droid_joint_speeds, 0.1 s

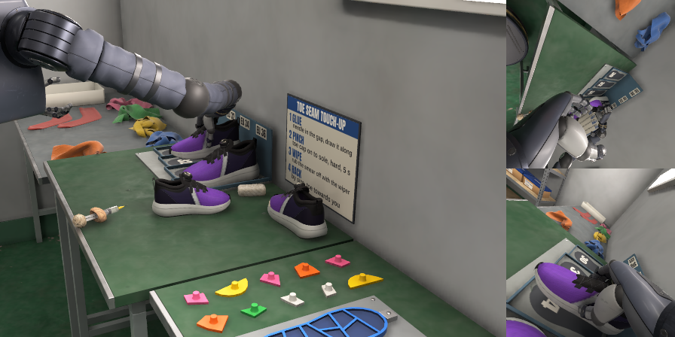R joints 59 26 -64 53 100 -51 -57, 668 -120 970, 6 16 -99, 44 88 17, 34, tips 16 18 124, 21 69 125, 3 66 126, -12 66 121, -27 85 110. L joints -27 51 13 116 -64 43 -67, 449 272 1104, 62 -71 33, -15 31 94, 72, tips 15 -3 124, 21 -90 125, 4 -91 125, -13 -90 122, -27 -89 109. Torso joints 846. Base. Camera -666 -1238 1504, 77 54 -34, 57 -82 0

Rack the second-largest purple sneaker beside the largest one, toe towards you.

[-0.02, -0.12, 0.06, -0.28, 0.05, -0.03, -0.22, 0.80, 0.000, 0.000, 0.000, 0.000, 0.000, 0.000, 0.000, 0.000, 0.000, 0.000, 0.000, 0.000, 0.000, 0.000, 0.000, 0.00, 0.00, 0.00, -0.01, 0.00, 0.00, 0.00, 0.25, 0.000, 0.000, 0.000, 0.000, 0.000, 0.000, 0.000, 0.000, 0.000, 0.000, 0.000, 0.000, 0.000, 0.000, 0.000, 0.000, 0.000, 0.000, 0.00]
